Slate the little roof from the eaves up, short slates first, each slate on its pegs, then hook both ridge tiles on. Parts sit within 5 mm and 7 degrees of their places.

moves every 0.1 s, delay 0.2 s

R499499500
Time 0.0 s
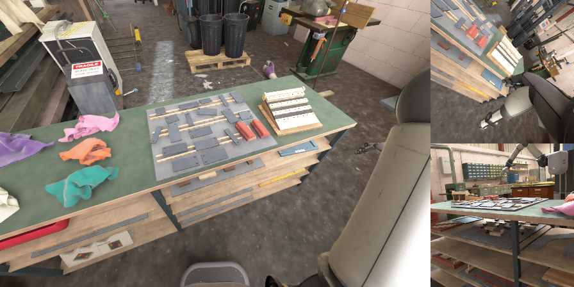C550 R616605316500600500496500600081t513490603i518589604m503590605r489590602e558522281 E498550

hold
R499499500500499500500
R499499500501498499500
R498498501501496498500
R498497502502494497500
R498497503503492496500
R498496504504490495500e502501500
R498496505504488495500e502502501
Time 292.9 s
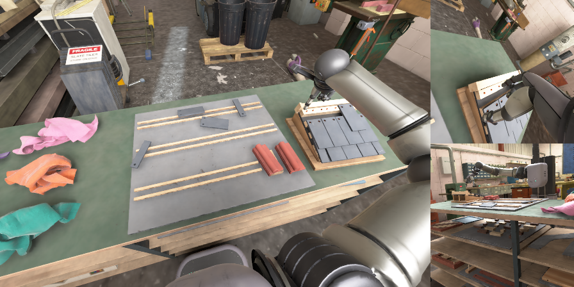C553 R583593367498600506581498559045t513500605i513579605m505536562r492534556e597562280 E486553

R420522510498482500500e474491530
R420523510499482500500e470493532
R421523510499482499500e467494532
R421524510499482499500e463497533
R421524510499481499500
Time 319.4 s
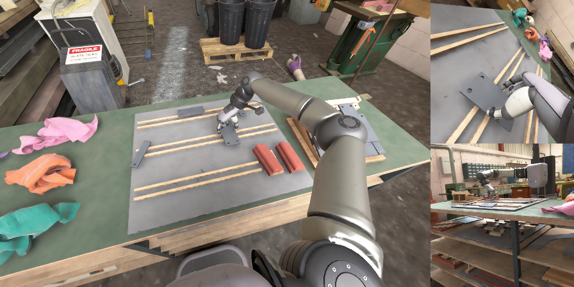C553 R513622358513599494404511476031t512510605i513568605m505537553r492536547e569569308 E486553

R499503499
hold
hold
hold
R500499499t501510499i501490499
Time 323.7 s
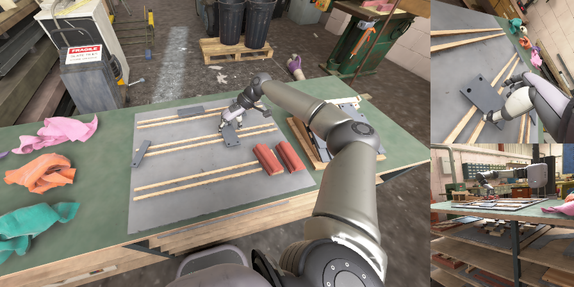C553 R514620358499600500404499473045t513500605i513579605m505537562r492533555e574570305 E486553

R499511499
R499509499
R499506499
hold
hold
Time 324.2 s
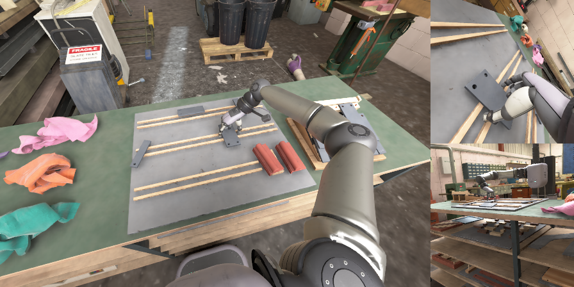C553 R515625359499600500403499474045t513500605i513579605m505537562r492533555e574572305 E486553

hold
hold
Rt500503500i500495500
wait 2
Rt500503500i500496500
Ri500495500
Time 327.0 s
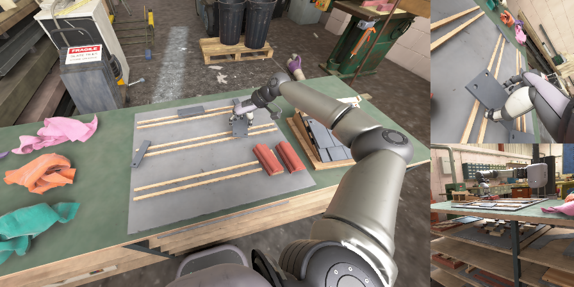C553 R525615362500600500401500516036t513505605i513570605m505538553r492535547e584568297 E486553

R541476505500539500500
R543477504500539500500
R545477504501539500500
R547477503500538500500
R549477502500538500500
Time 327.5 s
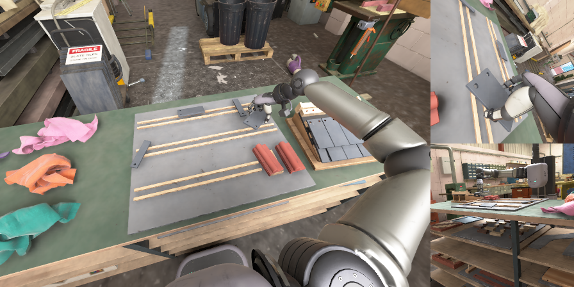C553 R542607364500600500425500566036t514505605i512570605m505538553r492535547e594567286 E486553

R550477501500538500500
R551478500500538500500
R551478499500538500500
R551479498500538500500
R551480497500538499500t500521497r500501500
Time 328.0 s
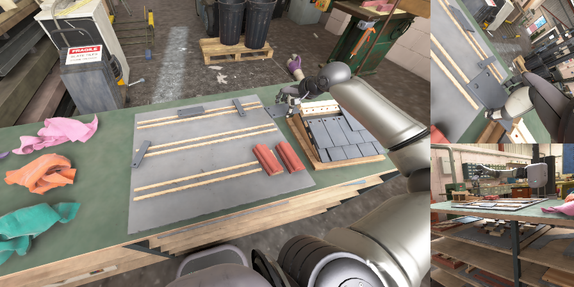C553 R563598365500600500471500596036t514505605i512570605m505538553r492535547e600567276 E486553

R550481497500538499500
R550483496500538499500
R549485496501538500500
R547487495501538500500
R546489495500539500500
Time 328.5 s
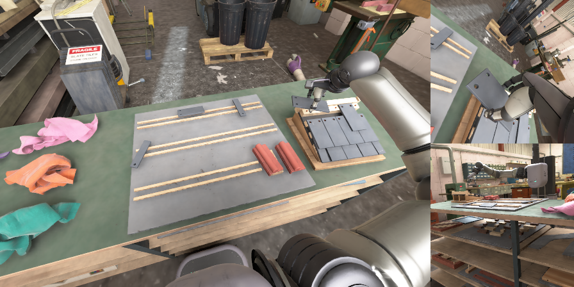C553 R587590364500600500530500595036t513505604i512570605m505538553r492536547e601568272 E486553

R543492494500539499500
R540495495500539499500
R537499495500540499500
R534504496500540499500
R530510496500540499500
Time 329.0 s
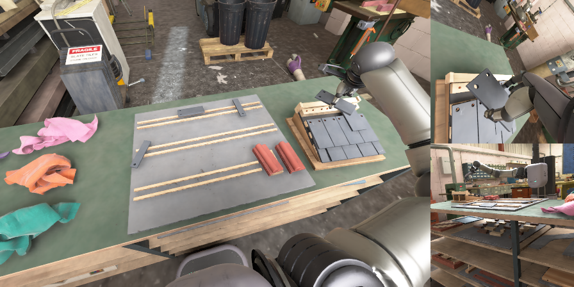C553 R604588362500600501573499569036t513505604i512570605m505538553r492536547e601567274 E486553

R526518498500537499500e490498519
R521526500500531500500e491502516
R515530503500522500500
R508529504500513500500
R503521503t499521498
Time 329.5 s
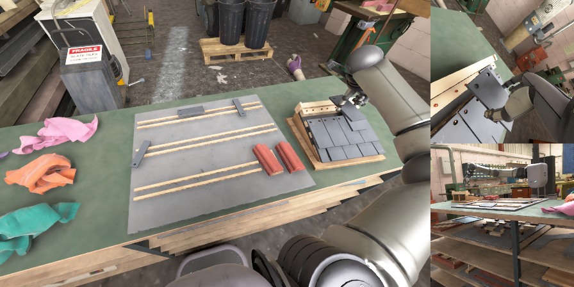C553 R616595362501600500597499522036t513505604i512570605m505538553r492536547e597565280 E486553

R500511501
hold
hold
hold
R499499502500501499500
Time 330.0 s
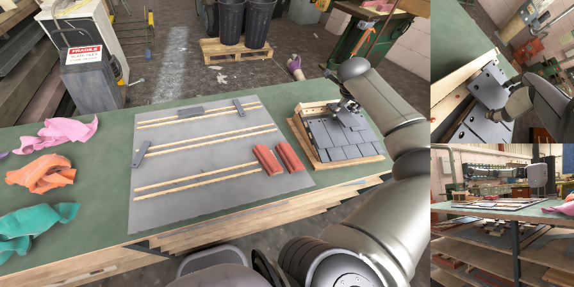C553 R617602363501600500599499515036t511505604i512570605m505538553r492536547e596566283 E486553

R499500504499501499500
R499504505t502521498
R499507504
R499508502
R499507501
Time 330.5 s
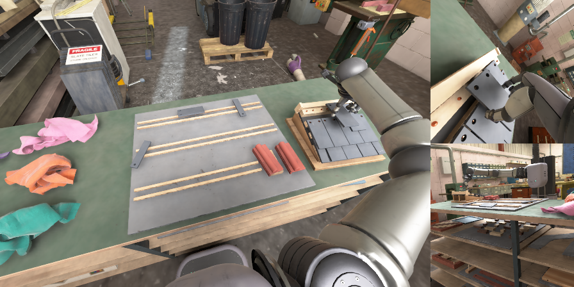C553 R617604364501600499599499514036t511505604i512570605m505538553r492536547e595566284 E486553

R499505501
R500503501
R500501500
hold
hold
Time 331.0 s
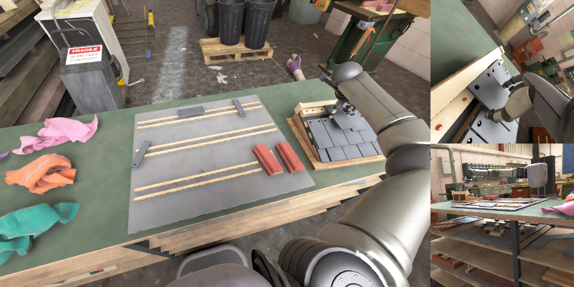C553 R618607365501600499599499514036t512505604i512570605m505538553r492536547e594567285 E486553

hold
R499499501495500499500
R499499501490500498500t503521498
R499499500
R499500498494500499500
R500500497
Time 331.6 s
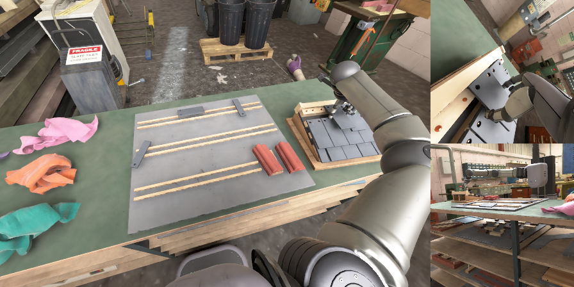C553 R618607365503600493599498514036t512505604i512570605m505538553r492536547e593566288 E486553

hold
hold
hold
R500500497
hold
hold
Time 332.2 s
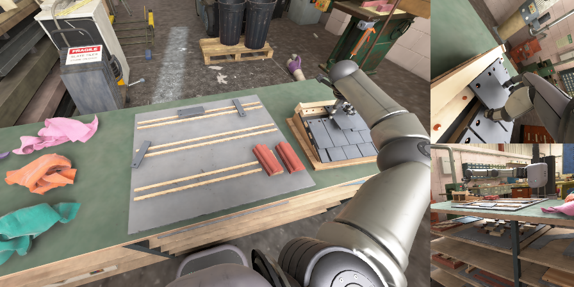C553 R618607364503599489599498514036t514505604i512570605m505538553r492536547e591566289 E486553

hold
Rt499516499i501485498
R499499498t499505500i500495500
R499498497t500499500i500501500
Rt500498500i500502500
R500496497t500497500i500503500
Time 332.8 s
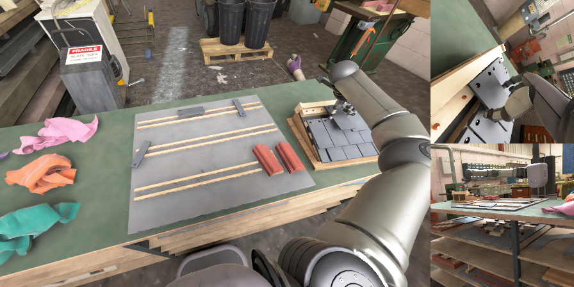C553 R618607364504599489599498514037t514504604i512570605m505538553r492536547e592566288 E486553

R499493498t500496500i500504500
R499488497t499496500i500507500m500499504r500499504
R499482496t499498500i500505500m500500505
R500479495m500500505r500499504
R500480495t499501500m500500505r500499504
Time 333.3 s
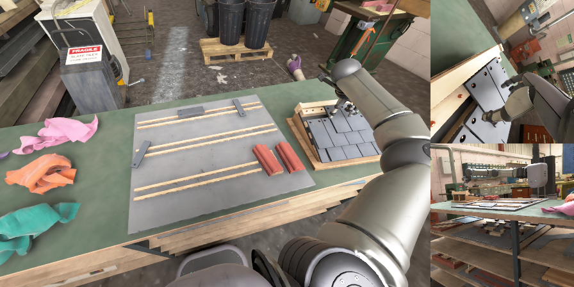C553 R618605363503599489599498514045t514499604i512577605m505537554r492536549e592565288 E486553

R499486496m500499504r500499504
R499492498m500499504r500499504
hold
hold
hold
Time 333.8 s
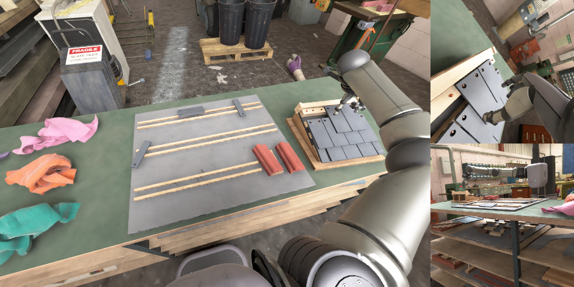C553 R618599362503599489599498514045t513500604i512578605m505536561r492534555e593564287 E486553

R497493498501499500500t500504500i500496500
R493487498501497500500t500512500i500488500
R482483498502491500500t500512500i500488500
R470484500503485501500t500511500i500488500
R456488503504479501500t500509500i500489500
R444493506505476502500t500509500i500495500
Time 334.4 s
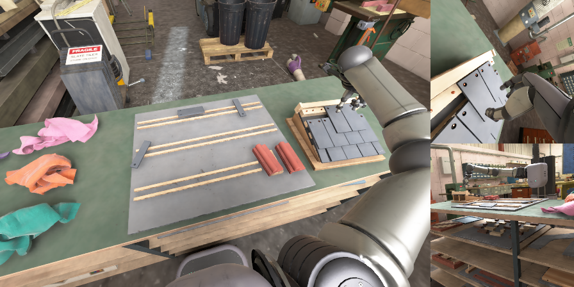C553 R615595362504600491598498520029t513510605i512567605m505536562r492534555e594563286 E486553

R434499509505475502500i500495500
R427503511505475503500t500502499i500494499e499503502
R424506512504477503500t500501500i500498500
R423508513504478503500t500504499i501495499
R422509514503479503500t501511498i502490498m500500498r500500498
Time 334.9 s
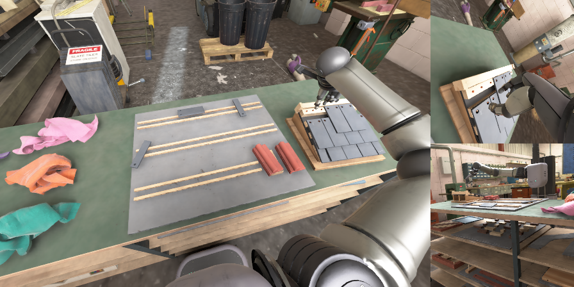C553 R591594365503600499586498551015t513519604i513557605m505536562r492534555e596564283 E486553

R422510514503480504500t500501500i500498500m499500500r500499500
R422512514503481504500i499504501m500500501
R422513515502482504500r500500501e476498526
R422513515502482503500e473499527
R422513515502482504500e469502529
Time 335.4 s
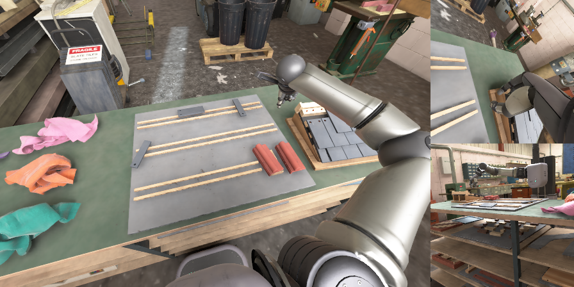C553 R558598372498600504567499574011t513522604i513555605m505536562r492533555e590562290 E486553

R422513515502482504500
R423513515502482504500
R423513515502482504500
R423514515502482504500
R423514515502481504500e457507522
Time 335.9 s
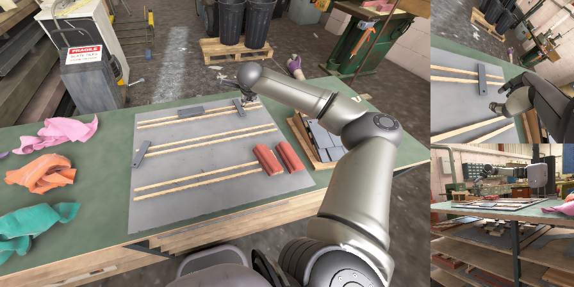C553 R526604379492600505546500589014t513521604i513558605m505536563r492534555e577562302 E486553

R424515514502480504500e454511521
R424515514502479505500e453512518
R424515515501479505500e449514515
R425515515501477506500
R428515515501475506500
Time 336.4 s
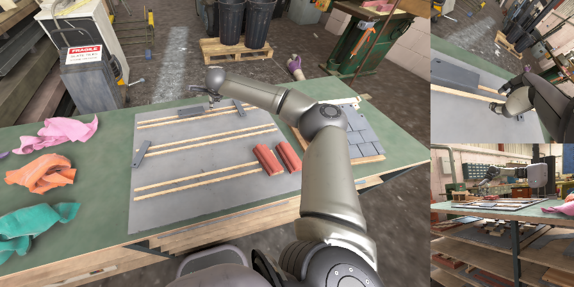C553 R494610385485599503520500598014t513521604i513558605m505536563r492534555e558564312 E486553

R436514513501475506500
R445513511500477506500
R459511508500482505500
R472510506500487503500
R484506503
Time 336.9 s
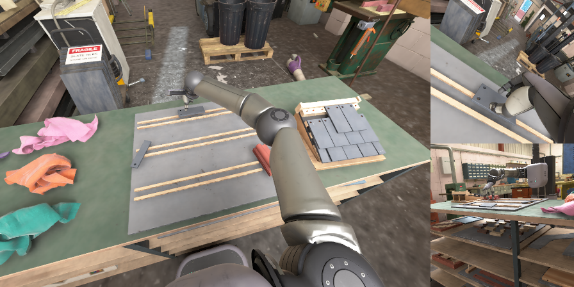C553 R467617391477597496486501599014t513521604i513558605m505536563r492534555e536570315 E486553

hold
hold
hold
hold
R500500499500499501500
R499501498500498501500
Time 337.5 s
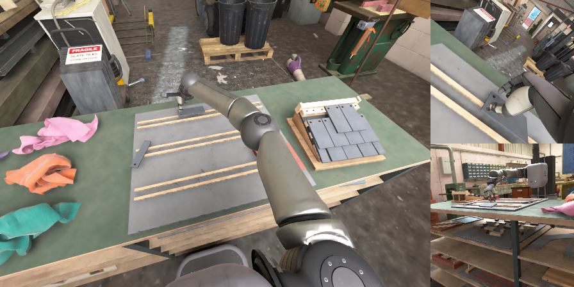C553 R461619392475597494477500597014t513521604i513558605m505536563r492534555e527574315 E486553

R499504498
R499507497500498500500
R499509498
R500509498
R500507499
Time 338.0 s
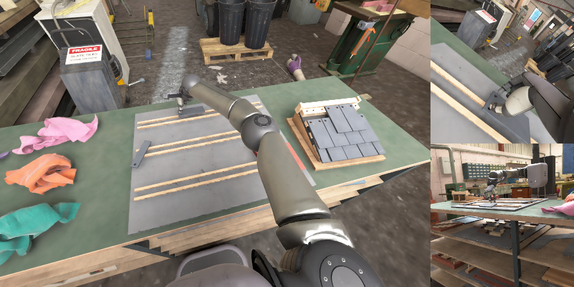C553 R461621392475597493475500597014t513521604i513558605m505536563r492534555e527574315 E486553

R500505499
R500504499
hold
R499502498501499500500
R499501497501497500500
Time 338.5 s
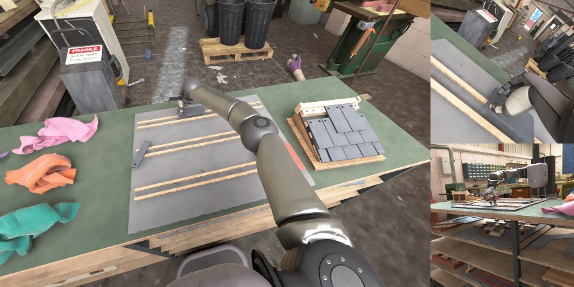C553 R461624392475597493475500597014t513521604i513558605m505536563r492534555e527576315 E486553

R498501494500495500500e506504500
R498501491500492500500t499500501e508505501
R497501487500489500500e511506501
R497501484500486500500t499497501
R497502483500485500500t500496501
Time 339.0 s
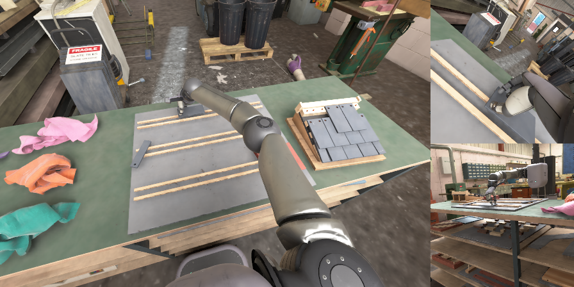C553 R461624390475597492469500595012t513523604i512559606m505536563r492534555e529576315 E486553

R497502483500484500500t500495501
R497502483500483500500
R497502483500483499500t500494501i500499500
R497502484500485499500
R497502485500487499500
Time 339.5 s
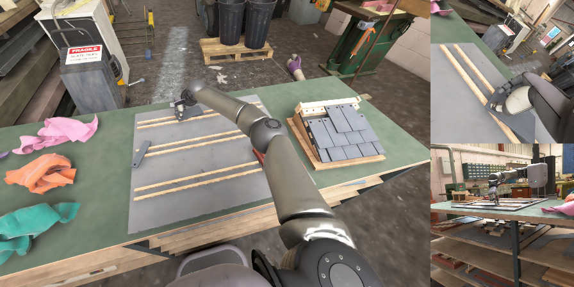C553 R460624384477596487449499586012t512523605i513558605m505536563r492534555e533578315 E486553

R497502486500489500500t501494500
R498502488499490500500
R498502491499493500500t501493500
R499501493500495500500i500501500
R499499495t501494501
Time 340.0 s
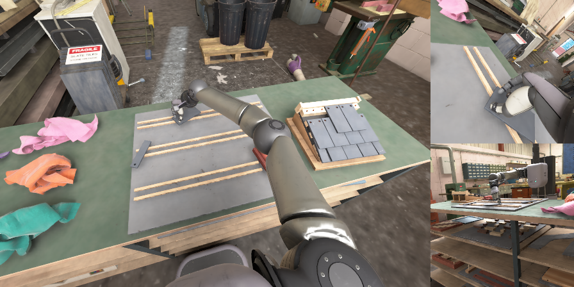C553 R459624379480597484435499576013t512521604i513557605m505536563r492534555e535579315 E486553

R499496496
R499491498t502496501
R499487498
R500486499t500502500
R500488499t499504500
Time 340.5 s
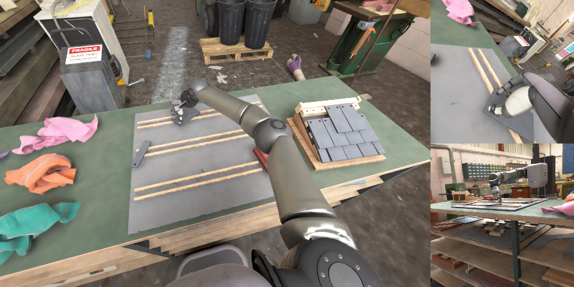C553 R459622377480597483433499574019t513516605i513558605m505536563r492534555e536579315 E486553

R500492499
hold
hold
hold
R500497500501499498500t500497500i500504500
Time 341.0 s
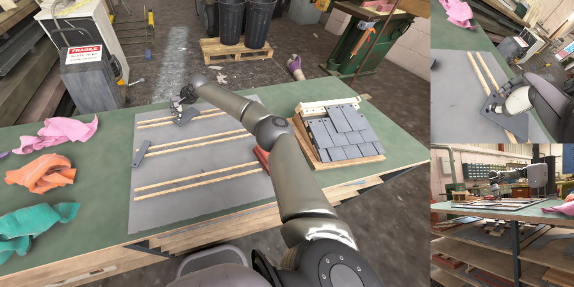C553 R459619377480597483433499574015t513520605i513558605m505536563r492534555e537577315 E486553

R503495502503498496500t500489500i500512500e496499501
R508493507506497493500t500481500i500520500
R513493513509496491500
R517495516511495489500t500489499
R518497517511494489500
R514502513509495491500
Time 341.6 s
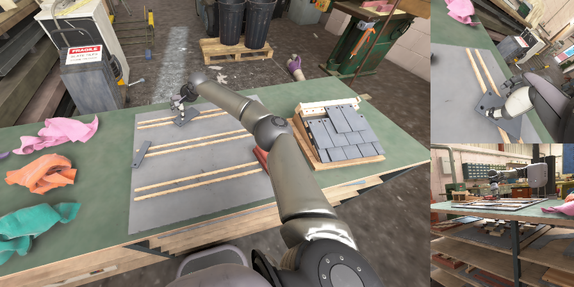C553 R462618380487598488430500572039t513505605i513575606m505536563r492534555e536576315 E486553

R509505508507497494500
R504505503
R501503500502499498500
hold
R499499499
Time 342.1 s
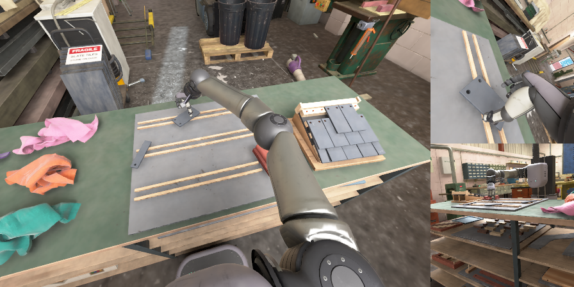C553 R468619386499600499426500568044t513500604i513578605m505536563r492534555e535575315 E486553

hold
hold
R500507499501502500500
R501515499501503500500
R501519498
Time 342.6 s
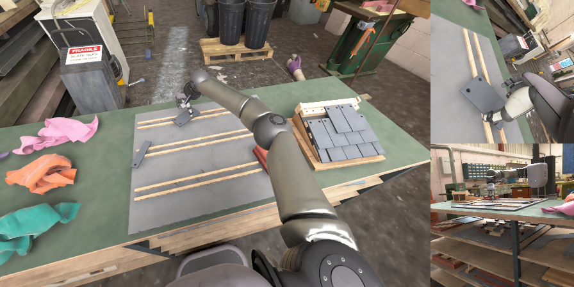C553 R468619386500600500426500567044t513500604i513578605m505536563r492534555e535575315 E486553

R501515498
R500510499
R500506499
hold
R499501499
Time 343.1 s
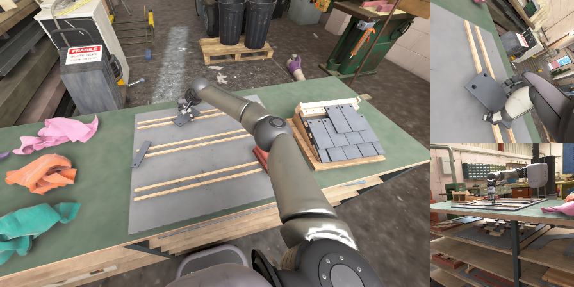C553 R468625386500600500428500569044t513500604i513578605m505536563r492534555e536577315 E486553

hold
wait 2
Rt500506500i500496500
hold
Ri500496500
Rt500504500i500496500
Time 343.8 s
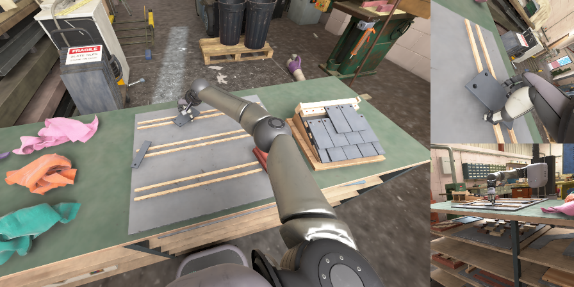C553 R468626386500600500428500569041t513503604i513577605m505536563r492534555e535577315 E486553

Rt500504500i500495500
Rt500501500i500499500
Rt500508500i500492500m500500498r500500499
Rt501516499i501484499m500500497r500500497
Rt501521498i501479498
Rm500500497
Rt502522497i502479497m500500497r500500498
Rr500500498
Rm500500497r500500498
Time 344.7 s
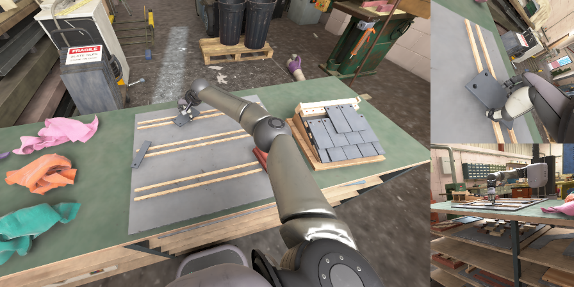C553 R468626386500600500428500569035t512507604i512572605m505536560r492534553e535577315 E486553

Rt501521497r500500498
R500497498
R501494498m500500498r500500498
R505490498500502500500e508499500
R511484497500504500500
R520481495500510501500m500501498r500501499
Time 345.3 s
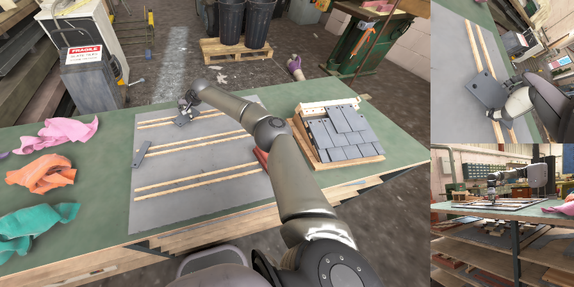C553 R468626385500600500428500569034t513508605i513572605m505537555r492534549e536577315 E486553

R529478492500516501500
R539478490500523500500
R547477488500528500500e547484492
R554478487500531500500r500501499
R561478485500533501500
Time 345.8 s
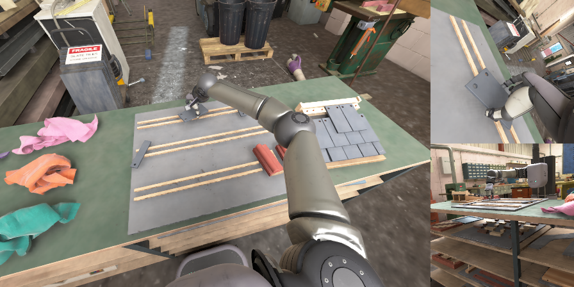C553 R479618383499600500443499582035t513508605i513572605m505538553r492535548e547573315 E486553

R566477485500533501500
R570478484500532501500e548488478
R572478483499531500500e545493476
R573479483499531500500
R573479483499530500500
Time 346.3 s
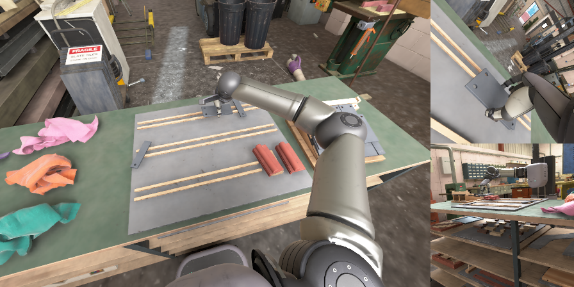C553 R505610378498600501485499599035t513508605i513572605m505538553r492536547e568567308 E486553

R574480483500529500500
R575481482500529500500
R575482482500529500500
R575482483500529500500
R575483483499529500500
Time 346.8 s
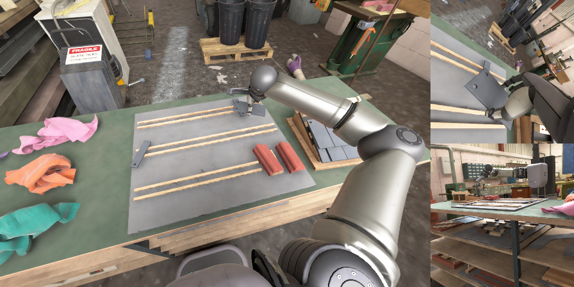C553 R536602371498600502528499596035t513508605i513572605m505538553r492536547e584564296 E486553

R574484484499530500500
R574486484500531500500
R572488484500532500500
R571490485500533500500
R568493486500535500500
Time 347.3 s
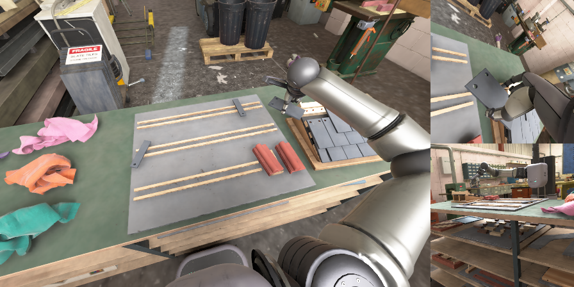C553 R568596364498600502566500575035t513508605i513572605m505538553r492536547e595565284 E486553

R563497488500537500500
R556503491500537499500e500504502
R546510494500534499500
R534516497500526499500
R521520500501517499500
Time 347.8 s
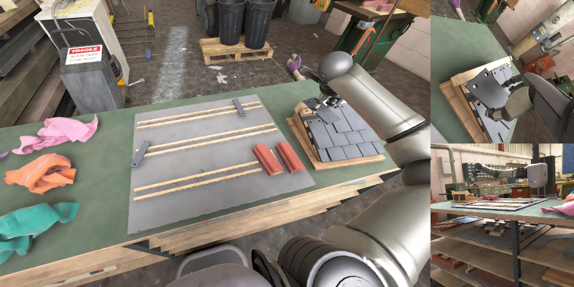C553 R595595360499600503594500533035t513508605i513572605m505538553r492536547e598566279 E486553

R510517501
R503510501
R500503500500501500500
hold
hold
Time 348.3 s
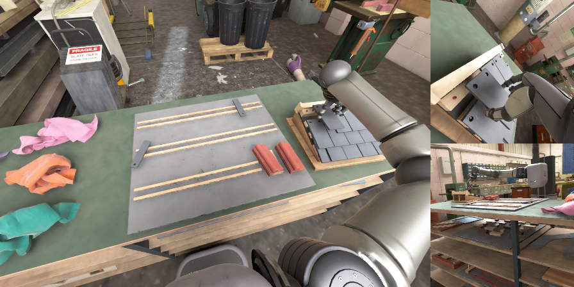C553 R603602360500600503599499514035t513508605i513572605m505538553r492536547e597568281 E486553

hold
R499499501501499500500
R498501503501498500500
R499504504
R499507504501499500500
R499508502
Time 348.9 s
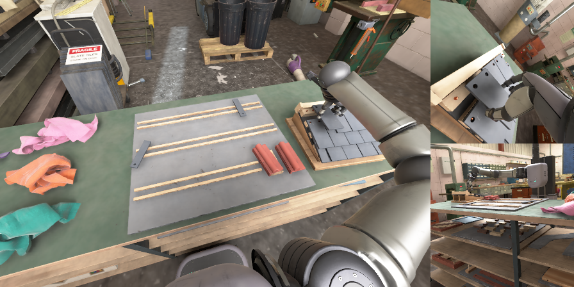C553 R602603361500600504599500515035t513508605i513572605m505538553r492536547e597568281 E486553

R499507501
R499505501
R500503501t502521497i501479498
hold
R500500500
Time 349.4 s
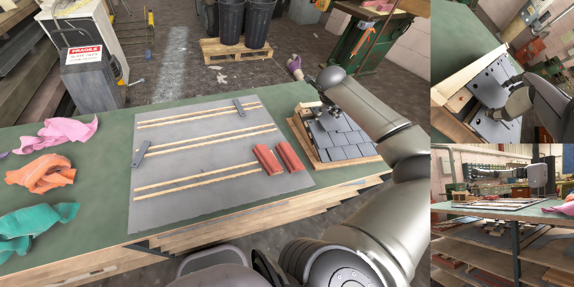C553 R602606362500600505599500515035t513508605i513572605m505538553r492536547e597568282 E486553

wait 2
Rt501516499i501484499
Rt500506500i500495500
R500499499t500499500i500501500
R500498499t500498500i500502500
R500496498t500497500i500504500
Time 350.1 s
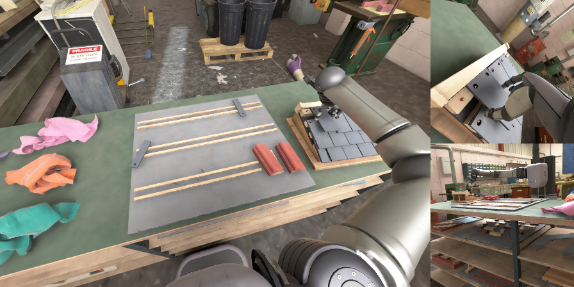C553 R603607362500600505599499515036t513506605i512572605m505538553r492536547e597568282 E486553

R499493498t500497500i500504500
R499488496t500495500i500504500m500499504r500499504
R499482495m500499506
R500479495m500498506r500499504
R500480495m500500505r500499505
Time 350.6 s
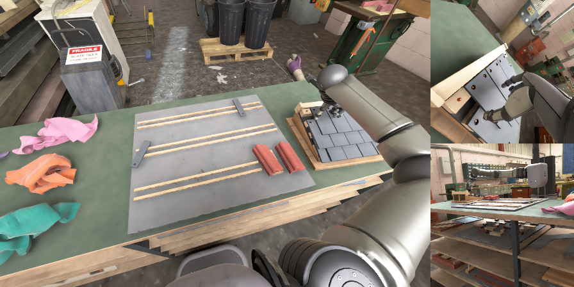C553 R603604361500600505599499515043t513502605i512578605m505537555r492535549e597568282 E486553

R499486496m500500504
R499492498
Rr500500502
hold
hold
